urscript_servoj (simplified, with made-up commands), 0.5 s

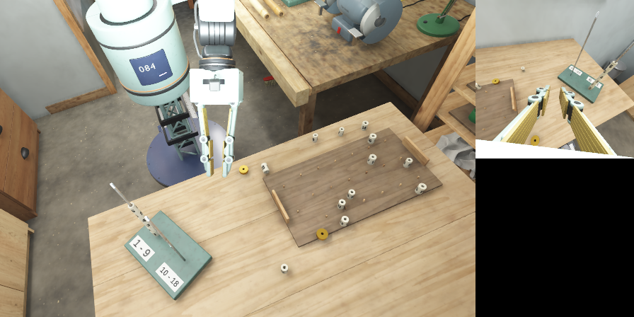R joints -25 50 143 44 -53 12, 661 80 180, 62 -33 -71, -47 -88 1, 28. Torso joints 240. Camera 1100 46 805, -57 12 -81, 36 93 -12
servoj([-0.4281, 0.8753, 2.4945, 0.7751, -0.9269, 0.2102])
rq_move(215)
set_torso([0.240])

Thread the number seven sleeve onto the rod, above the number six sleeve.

servoj([-0.5260, 0.9035, 2.5063, 0.5271, -0.9836, 0.1954])
